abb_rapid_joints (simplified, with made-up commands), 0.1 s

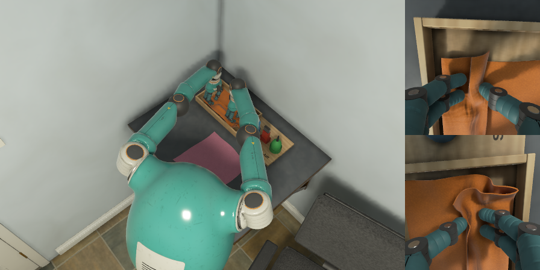R joints 104 2 -67 15 -102 82 61, 621 39 35, 1 -1 -100, -89 45 -2, 14, tips 0 -15 146, 12 16 147, -12 16 147. L joints 100 22 -75 13 -89 81 -14, 680 181 34, 0 0 -100, 90 -44 0, 16, tips 0 17 145, 12 -16 146, -12 -17 146. Torso joints 433. Base. Camera -445 -296 1550, 50 24 -83, 41 -91 -2
T_ROB_R: MoveAbsJ [104.5,1.7,-67.2,15.0,-101.5,82.4,61.0], v10, fine, tool0;
T_ROB_R: g_MoveTo 14.5;
T_ROB_R: Set_thumb [0.0,-15.4,145.9];
T_ROB_R: Set_index [11.5,15.9,146.6];
T_ROB_R: Set_middle [-11.5,16.4,146.6];
T_ROB_L: MoveAbsJ [100.3,21.8,-75.3,13.3,-89.4,81.4,-13.8], v10, fine, tool0;
T_ROB_L: g_MoveTo 16.0;
T_ROB_L: Set_thumb [0.0,16.8,145.3];
T_ROB_L: Set_index [11.5,-15.6,146.4];
T_ROB_L: Set_middle [-11.5,-17.0,146.3];
Set_torso [433.2];
Set_base [0.0,0.0,0.0];

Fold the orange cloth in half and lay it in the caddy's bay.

T_ROB_R: MoveAbsJ [104.9,0.4,-66.9,12.3,-101.2,82.4,59.5], v150, fine, tool0;
T_ROB_R: g_MoveTo 4.7;
T_ROB_R: Set_thumb [0.0,-9.4,145.9];
T_ROB_R: Set_index [11.5,10.9,146.6];
T_ROB_R: Set_middle [-11.5,11.4,146.6];
T_ROB_L: MoveAbsJ [100.5,20.7,-75.5,11.2,-89.5,81.5,-14.9], v100, fine, tool0;
T_ROB_L: g_MoveTo 7.8;
T_ROB_L: Set_thumb [0.0,11.8,145.3];
T_ROB_L: Set_index [11.5,-10.6,146.4];
T_ROB_L: Set_middle [-11.5,-13.0,146.3];
